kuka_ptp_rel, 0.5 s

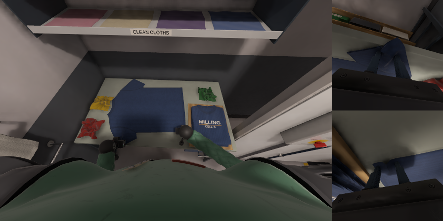R joints -4 34 -46 123 -1 -80 55, 460 -126 817, 43 -1 -90, 1 100 0, 37. L joints -36 1 12 129 12 -69 -9, 368 338 817, 43 0 -90, 0 100 0, 36. Torso joints 919. Base. Head 0 58. Camera 120 -2 1664, 53 0 -85, 0 -100 0

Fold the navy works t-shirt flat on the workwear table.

R: PTP_REL {A1 0.19, A2 -0.67, A3 -0.24, A4 -0.22, A5 -0.34, A6 -0.52, A7 -0.05}
R: GRIP(21.7)
L: PTP_REL {A1 0.09, A2 -0.53, A3 -0.08, A4 -0.08, A5 -0.29, A6 -0.04, A7 -0.31}
L: GRIP(20.7)
